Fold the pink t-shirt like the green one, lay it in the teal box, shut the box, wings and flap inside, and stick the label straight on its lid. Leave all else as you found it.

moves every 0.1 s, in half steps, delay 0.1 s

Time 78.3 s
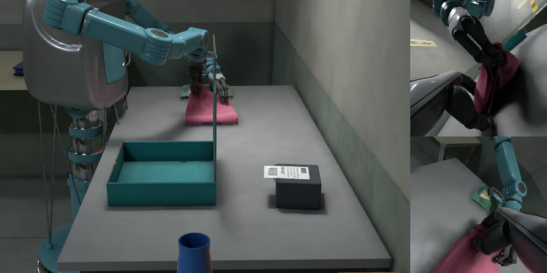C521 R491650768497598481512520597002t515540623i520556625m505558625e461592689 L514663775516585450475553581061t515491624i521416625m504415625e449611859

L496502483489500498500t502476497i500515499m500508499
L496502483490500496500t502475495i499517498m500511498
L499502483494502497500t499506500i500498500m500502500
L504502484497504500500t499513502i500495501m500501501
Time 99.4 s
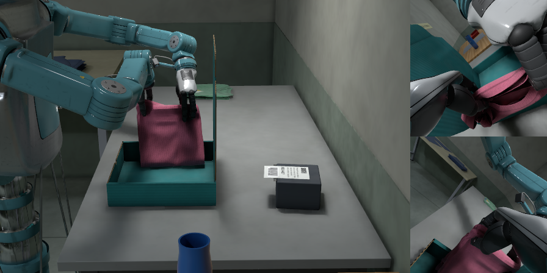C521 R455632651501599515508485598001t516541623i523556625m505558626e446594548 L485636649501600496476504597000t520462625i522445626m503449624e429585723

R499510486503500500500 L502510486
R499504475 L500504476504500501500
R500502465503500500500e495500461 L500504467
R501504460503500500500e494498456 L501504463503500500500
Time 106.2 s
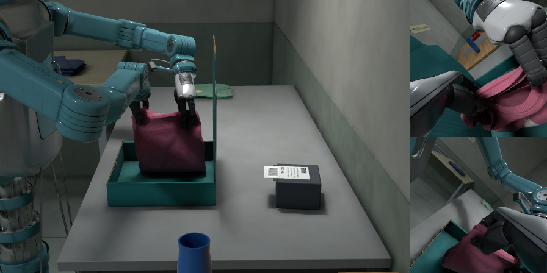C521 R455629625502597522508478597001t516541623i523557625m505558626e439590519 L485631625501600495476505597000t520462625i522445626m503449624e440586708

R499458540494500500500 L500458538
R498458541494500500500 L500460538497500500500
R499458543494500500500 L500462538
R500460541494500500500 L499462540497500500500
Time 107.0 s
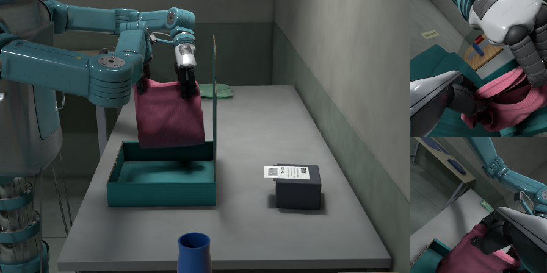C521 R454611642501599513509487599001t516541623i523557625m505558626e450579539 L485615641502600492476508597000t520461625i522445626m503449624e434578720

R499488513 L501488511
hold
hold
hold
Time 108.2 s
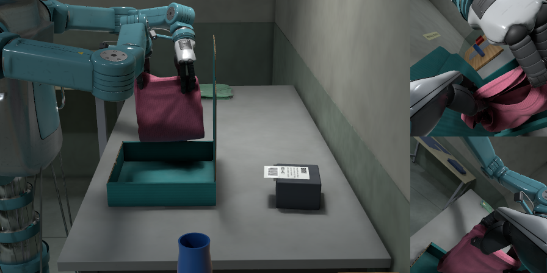C521 R454609644501599512509488599001t516541623i523557625m505558626e451577543 L485612644502600492476509597000t520461625i522445626m503450624e432577722

hold
hold
hold
hold
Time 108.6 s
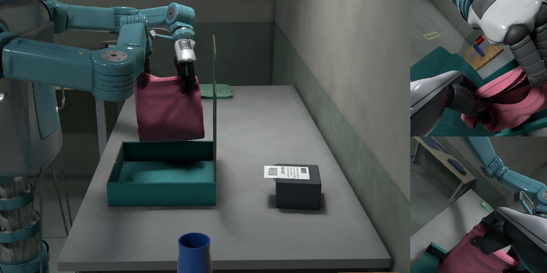C521 R454609644501599512509488599001t516541623i523557625m505558626e451577543 L485612644502600492476509597000t520461625i522445626m503450624e432577722

hold
hold
hold
hold
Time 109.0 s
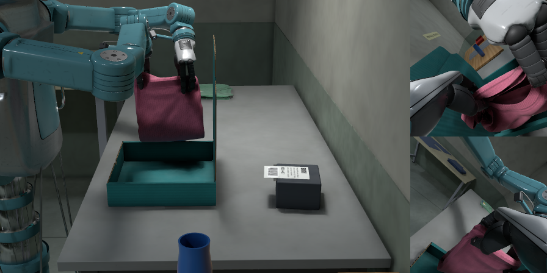C521 R454609644501599512509488599001t516541623i523557625m505558626e451577543 L485612644502600492476509597000t520462625i522445626m503450624e432577722

hold
hold
hold
hold
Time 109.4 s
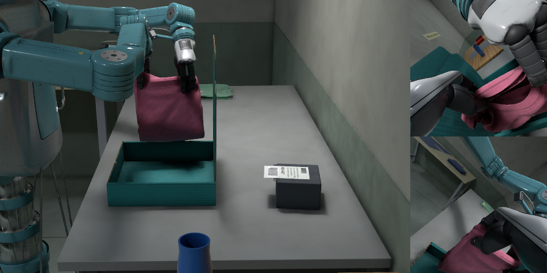C521 R454609644501599512509488599001t516541623i523557625m505558626e451577543 L485612644502600492476509597000t520461625i522445626m503450624e432577722

hold
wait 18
R499500513 L501500511
R498500526 L498500526
R498502538 L498502538
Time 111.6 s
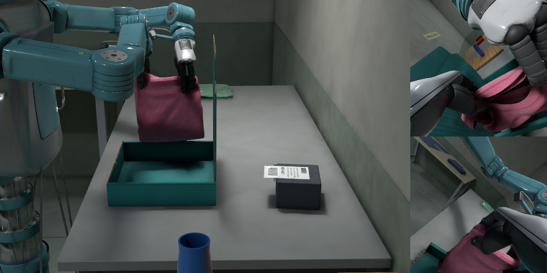C521 R454609645501599513509487599001t516541623i523557625m505558626e451577544 L485612644502600492476509597000t520461625i522445626m503450624e432577723

R496502545 L496502545
R496504545 L498502547
R496506543 L498504544
R496510540 L498510538
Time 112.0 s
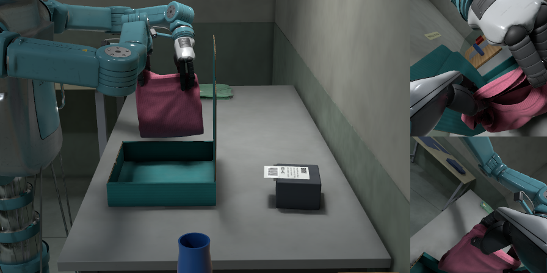C521 R454610654501599512509488599001t516541623i523557625m505558626e452577553 L485613653502600491476509597000t520461625i522445626m503450624e427578728

R497516536 L497514536e482498516
R499526531 L500526533e481502515
R500536527 L500536527e486508509
R499538513 L501538511
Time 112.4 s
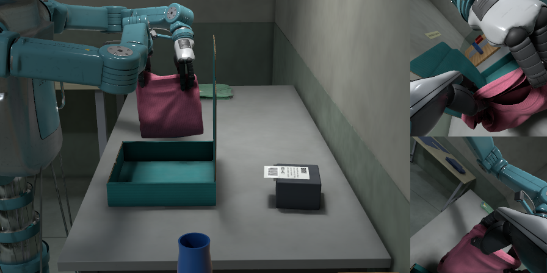C521 R453613662501599512509488599001t516541623i523557625m505558626e451578560 L484616661502600491476509597000t520461625i522445626m503450624e423578731

R498534493503500500500 L501532493
R499530472504500498500e498516466 L500528473501500501500
R501528457504500498500 L501524460
R501524455 L501522457503500500500
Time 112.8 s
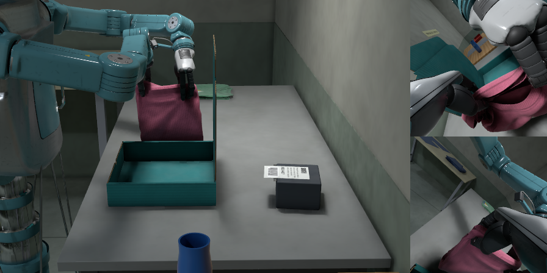C521 R453621661501599514509486599001t516541623i523557625m505558626e450582559 L484624661502600492476508597000t520461625i522445626m503450624e423581730

R499524456504500501500 L500524459503500500500
R499522456 L500520459503500500500
R499522456503500500500 L501518457
R501518457503500500500 L502518459504500501500
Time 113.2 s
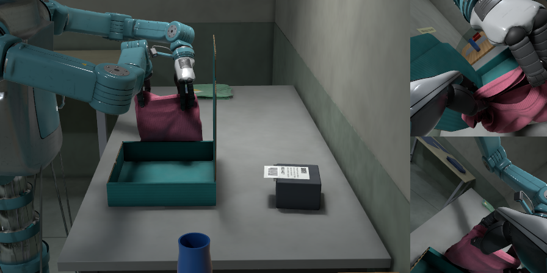C521 R453626652501599517509483598001t516541623i523557625m505558626e449587548 L484628652502600494476506597000t520461625i522445626m503450624e427583726

R501518457504500501500 L502518459
R501518457 L501516457503500500500
R499520456503500500500 L500518459
R498520458504500498500 L501518460503498500500
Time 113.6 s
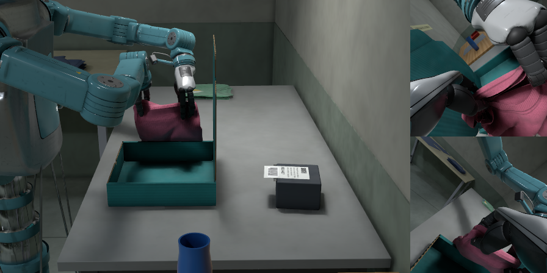C521 R454630642502598519509481598001t516541623i523557625m505558626e446590538 L484632643501600496476504597000t520461625i522445626m503450624e432585720

R500520459506498500500 L501518460
R501522460504498501500 L501520460504500501500e520502472
R501524460504500501500e482506457 L501522463e520502469
R501526460506500500500e480506457 L501522463503500500500
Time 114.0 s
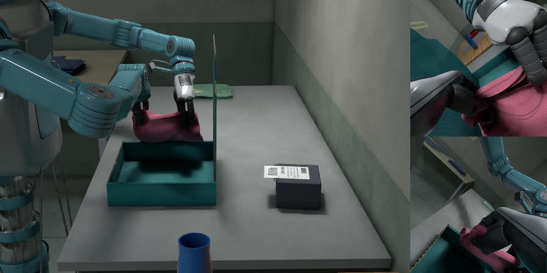C521 R454634634502597523508477597001t516541623i523557625m505558626e442592528 L484637634500600499476501597000t520461625i522445626m503450624e436587714

R501528460506500500500e477506460 L501524463503500500500
R500528462506500500500 L500526462504500501500
R500528462506500500500 L501526463
R498530463506500500500 L501528466501500501500
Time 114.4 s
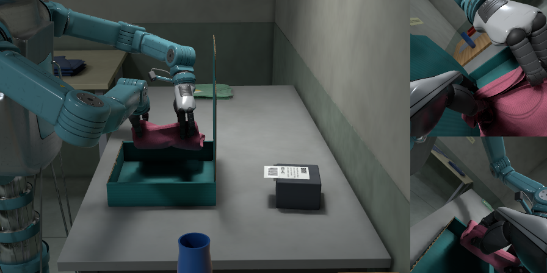C521 R454640625502596527508473596001t516541623i523557625m505558626e438594519 L485642626500600501476499597000t520461625i522445626m503450624e439589707

R500530465506500500500 L501528469503500500500
R500532467506500500500 L501528469504500501500
R500534467 L500530467504500501500
R500536467503500500500 L500532470
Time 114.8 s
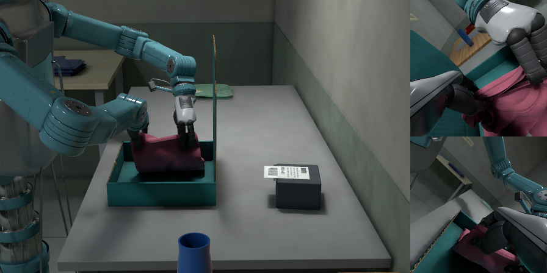C521 R454647618503595531508469595001t516541623i523557625m505558626e432595512 L485648619499600504476496597000t520462625i522445626m503450623e441591700

R500534470503500500500 L500530473503500500500
R500528476503500500500 L500526479
R501522482503500500500 L501520484503500500500
L500510492
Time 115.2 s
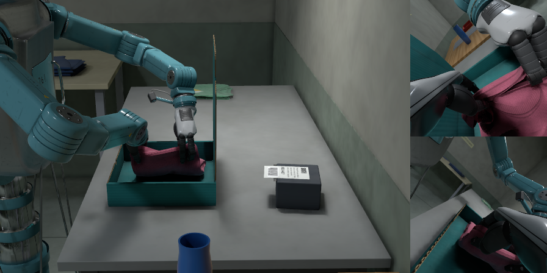C521 R454654612503594533508467594001t516541623i523557625m505558626e428597509 L485654614498600506476494597000t520462625i522445626m503450623e442594693

R499504499
hold
hold
hold
R500510494 L501510493497500500500
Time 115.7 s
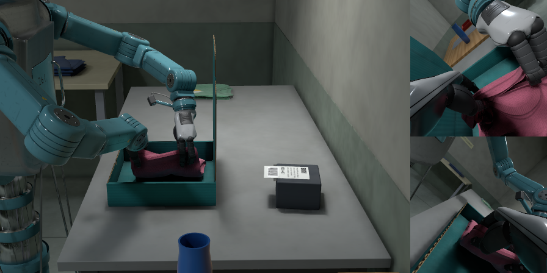C521 R454655611503594534508466594001t516541623i523557625m505558626e427598508 L485656613498600507476493597000t520462625i522445626m503450623e442595692

R499520486 L501518484496500499500
R501524482 L501522482494500497500
R501522482 L501520484493498499500
R499516486 L501516487493498499500
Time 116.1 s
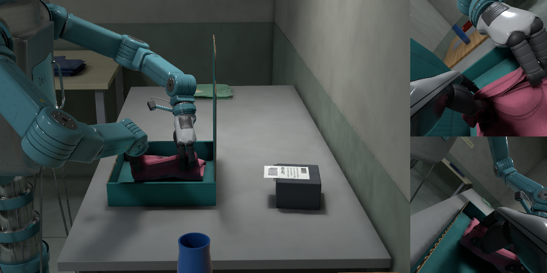C521 R454658608503594534508466594001t516541623i523557625m505558626e426599507 L485659610499600504476496597000t520461625i522445626m503450623e442597690

R499512489497500500500t504532483i497476488m500486493e503494497 L499512489494500497500
R500508494494500500500t502523489i497482492m500490495e508490500 L500506494496500499500t499471486i498519491m502504497
R500504497493500502500t501507498i499493498m500496498 L500504497494500500500t496487495i499508496m502499500
R499502499490500502500t500491502i500505500m500504500 L500502497491500498500t495505500i501495500m501489502
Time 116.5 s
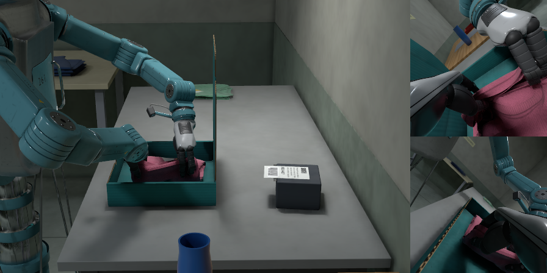C521 R454661606503595532508468594002t515541623i521557625m504558626e425599506 L485661608500600500476500597000t520461625i521445626m503450623e441600689

R500500497485500502500t500493502i500502500m500502500 L498502496487500496500t495502500i502499500m500494502
R500500494480500501500t500487501i500509500m500507500 L500500494487500496500t494508500i501494500m500490501
R500500492480500501500t500495500i500503500m500502499 L501500493487500496500t496504499i500498499m500496500
R499500489482500502500t500494500i500506500m500506500e517482508 L499500489486500498500t497509499i500493499m500494499
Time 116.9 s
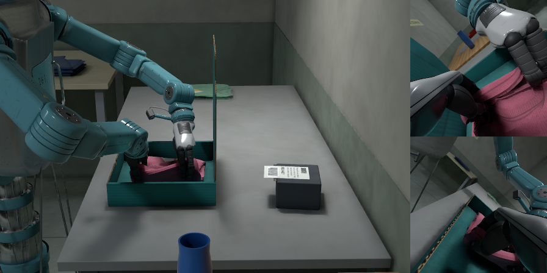C521 R454662605502598522509478597014t515533625i521561625m504562626e428596508 L485662606502600492476509597010t516465625i521441626m504440626e439602691

R501500487482500502500m500503500 L499498486486500498500t499509499i500494500m500495500
R502500486482500502500 L499498483487500496500t499509499m500496500e494508500
R502500483482500502500 L499498480486500495500t501504500e493508499
R501498482483500501500 L499498480486500495500t501499501
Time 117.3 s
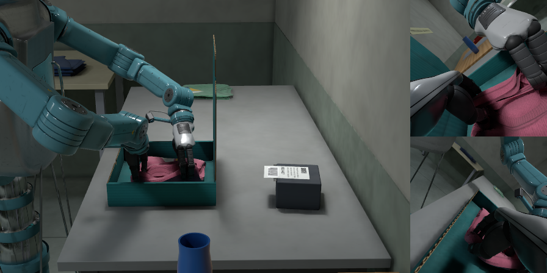C521 R454662601500600508509492599024t515527624i521567625m504566625e431593509 L485661603504598482476519595027t513475623i521434625m504433625e437604691

R501496482486500501500 L501496482487500496500t502495500i500503499m500502499
R501492482489500501500 L499494483489500498500t502487498i499508498m500504499
R501486482489500501500 L501488482490500499500t502481495i499512496m500507498
R499478483 L498482482t502486497i499509498
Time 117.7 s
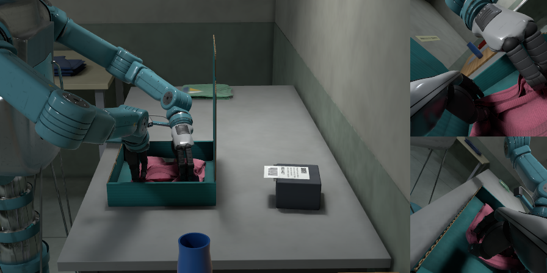C521 R454661597500600498509502600025t515527625i521567625m504566625e433590509 L485660599507596472477529593021t515471623i521437624m504435624e436607691

R499470483 L499474483499500499500t500496499i500503500m500503500
R499460486503500500500 L499464486503500500500t500503502i500499502
R499456489504500501500 L499456489507500501500t500505502
R500452494506500500500 L501450493511500502500t500505502i500499501
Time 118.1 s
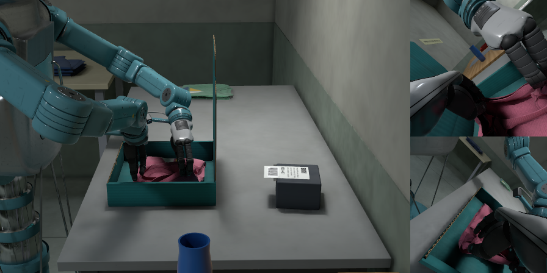C521 R454655593500600495509505599025t515527625i521567625m504566625e432586506 L485655595507595471477530592004t516461621i520443623m504440624e437605690

R501452499508500500500 L501448496513500504500m500501501
R500454503508500500500 L501454501513500504500t499509502i501491501m500493501
R500462506508500500500 L500462506513500504500
R500478506 L499478504509500502500
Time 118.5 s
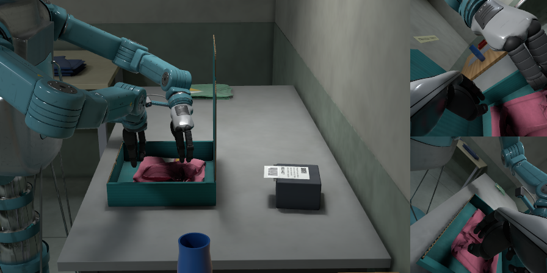C521 R454645593500600501509499600025t515527625i521567625m504566625e430582502 L485644595505598479476521595012t516467623i521441625m504439625e442598689

Li500497500
L500500500
hold
hold
hold
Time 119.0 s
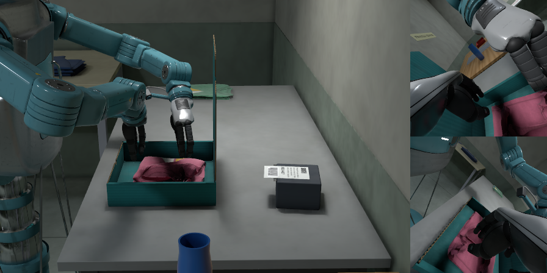C521 R454642594500600503509497600025t515527625i521567625m504566625e429581502 L485641595504598483476517595025t515473625i521433625m504433625e443595689

R500504506m500501500 L502504504t500501500
R499508513t500499500i500501500m500502500 L503508511501502501500t500502500i500499500m500499500
R500514521 L504514517504502501500
R501518525497500500500t500498500i500502500 L505518518504502501500t500502500i500498500m500498500
R500520524m500501500 L505522518504502501500
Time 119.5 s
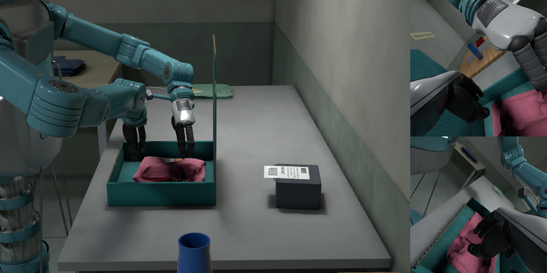C521 R454643596500600503509497600026t515526624i521568625m504568625e431583504 L485643597504599484477516596027t515474625i521433625m504432625e443595689

R500522524497500500500t500498500i500502500m500502500e518506525 L504522520504504501500t500502500i500498500m500498500
R500522521 L502522518506504500500
R501522520497500500500t500498500 L502522515506502500500i500498500
R499526518i500501500 L503524514506502503500i500499500m500499500
